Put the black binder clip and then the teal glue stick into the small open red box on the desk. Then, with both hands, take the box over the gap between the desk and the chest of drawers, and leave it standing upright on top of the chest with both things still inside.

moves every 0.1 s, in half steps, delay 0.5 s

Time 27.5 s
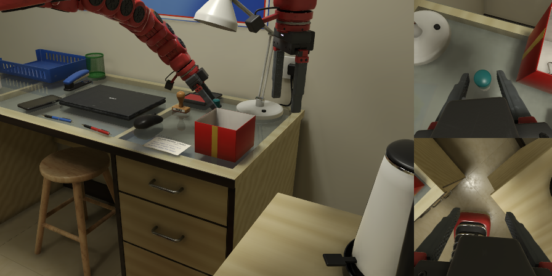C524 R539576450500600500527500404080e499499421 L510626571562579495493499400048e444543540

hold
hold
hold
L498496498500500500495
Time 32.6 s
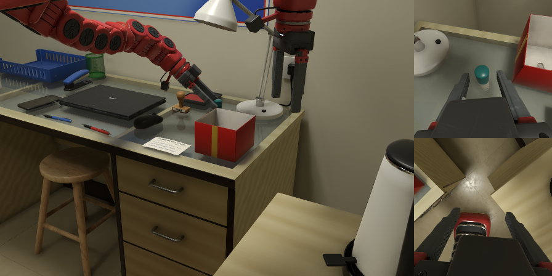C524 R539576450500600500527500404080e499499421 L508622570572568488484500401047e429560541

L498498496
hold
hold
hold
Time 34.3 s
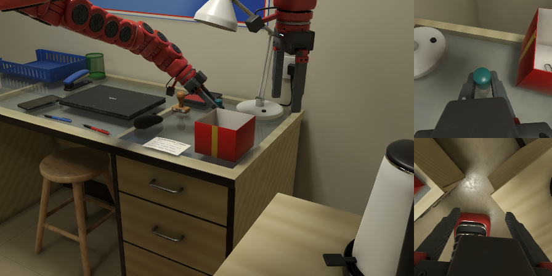C524 R539576450500600500527500404080e499499421 L512626570571569488484500401024e434556543

L530420451504500486500
L538408439503502482500
L534408429501504482500
L531410421500504486500
L527424411498506494500
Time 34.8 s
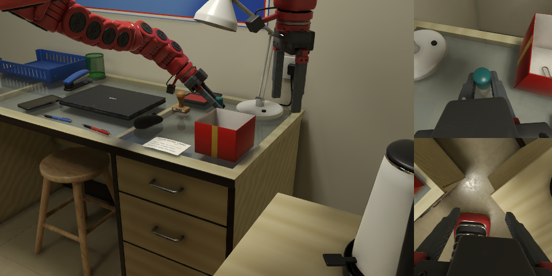C524 R539576450500600500527500404080e499499421 L513622568571569489484501401024e433559539

L525442401498508502500
L521466397496510510500
L519486401497510516500
L513498424497508516500
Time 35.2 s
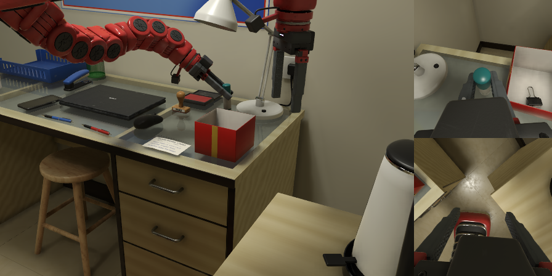C524 R539576450500600500527500404080e499499421 L519608559577564491484505401024e428564532

L508502446498506514500
L503500472
hold
L500496496
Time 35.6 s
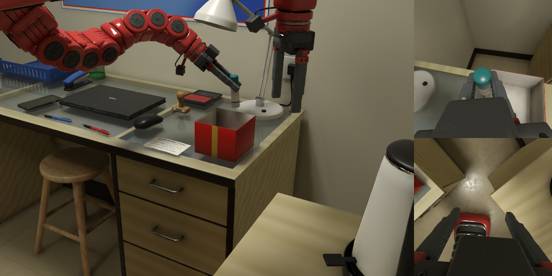C524 R539576450500600500527500404080e499499421 L523597542576563487480504402024e428564526

hold
hold
hold
hold
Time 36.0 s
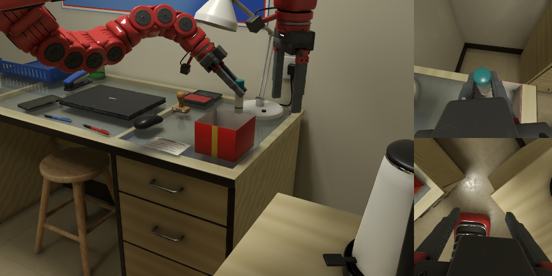C524 R539576450500600500527500404080e499499421 L525598531570570483476501403024e433562522

L498498502
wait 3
L500510498
L500526498498500500500
L498552498
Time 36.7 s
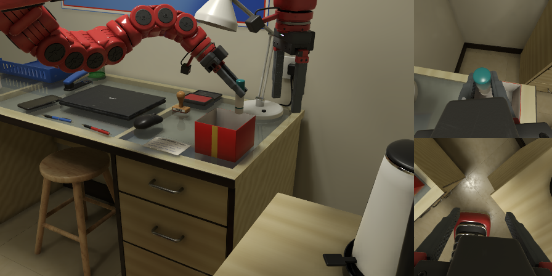C524 R539576450500600500527500404080e499499421 L525597530570570483476501403024e433562522

L498570500
L496584498
L498584498
L496578500
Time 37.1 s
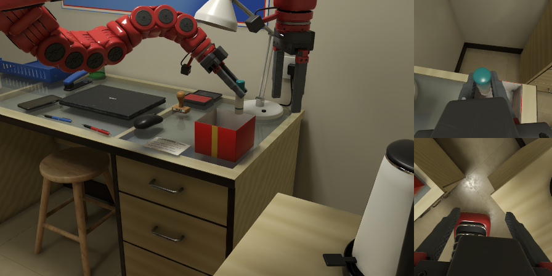C524 R539576450500600500527500404080e499499421 L525599531570570483476501403024e433562522

L496566500
L496544500
L496526498500500500512
L498510498
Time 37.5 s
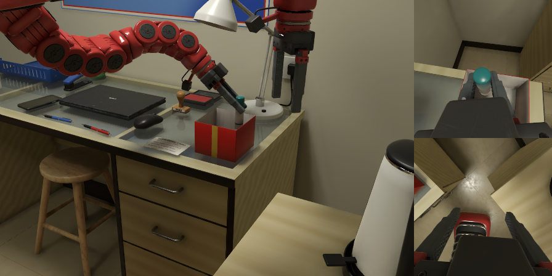C524 R539576450500600500527500404080e499499421 L526612531570569482475499403024e434567520

hold
hold
hold
hold
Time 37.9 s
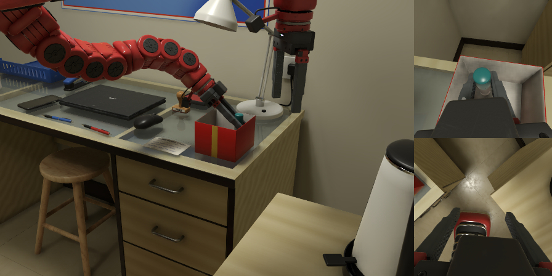C524 R539576450500600500527500404080e499499421 L525623531570569482476499403024e434572518

hold
hold
hold
R494502512504496496500 L498492500
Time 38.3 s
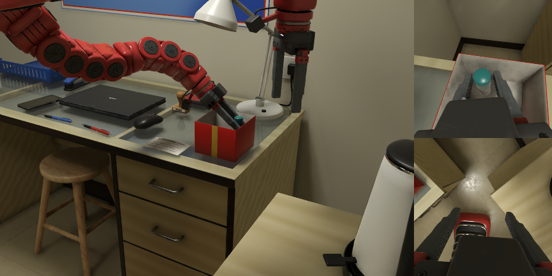C524 R539576450500600500527500404080e499499421 L525624530570569482475499403036e434572518

R489508532508492494495 L498486500
R482518565514484488500 L498474500
R475526589517480481500e465548517 L498464500e502494502
R468532611521474477495 L494454504502502500500e498478512
R464536621525472475495 L488450508502506502500
R460536623525470475495 L481452517502510504500
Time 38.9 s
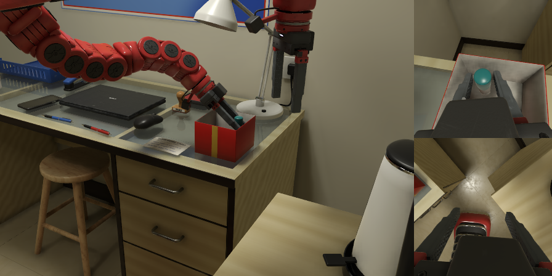C524 R539576451501600501528501404080e499499421 L525624531570569482476499403036e434572518

R458538617523472475495 L475458525500512504495
R461530597519476477495 L475470527500512504500
R468522571515482483495 L481482525502512504500
R470518555514484488495e481492523 L485490519502510504500e508484514
